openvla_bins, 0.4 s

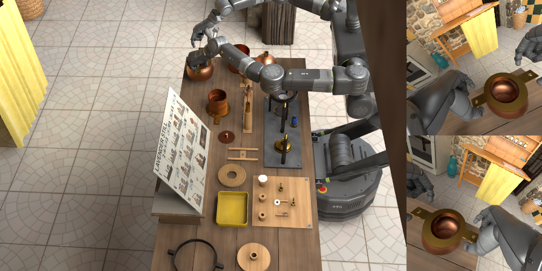R -12 -445 2392, -1 83 56, -99 -7 8, 34, tips 15 13 124, 15 81 126, 6 43 75, -10 40 66, -21 39 60. L -28 -330 2293, 5 44 90, 99 7 -8, 35, tips 15 -12 124, 15 -81 125, 6 -43 74, -10 -40 66, -21 -39 60. Base. Camera 1636, -5 -66 -75

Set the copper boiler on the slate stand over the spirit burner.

128 137 138 128 127 127 43 128 138 128 128 118 128 128 128 128 128 128 128 128 128 128 130 137 138 128 126 126 43 128 118 128 128 138 128 128 128 128 128 128 128 128 128 128 128 128 128
